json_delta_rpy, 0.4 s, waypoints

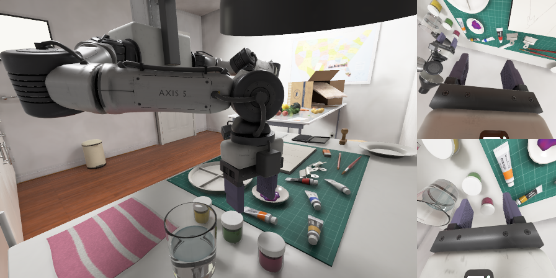R 590 -309 851, -1 0 -100, 43 90 0, 60. L 455 13 986, 44 -43 -79, 43 87 -23, 65. Base. Camera 712 -590 1042, -58 77 -27, 81 59 -5

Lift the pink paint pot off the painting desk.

{"right": {"position": {"x": 48.0, "y": -30.1, "z": -14.5}, "rotation": {"roll": -0.4, "pitch": -0.4, "yaw": -8.3}}, "left": {"position": {"x": -13.7, "y": -22.8, "z": -12.5}, "rotation": {"roll": -6.8, "pitch": -10.4, "yaw": -6.5}}, "base": {"forward": -0.2, "left": 0.1, "turn_left": 0.0}}
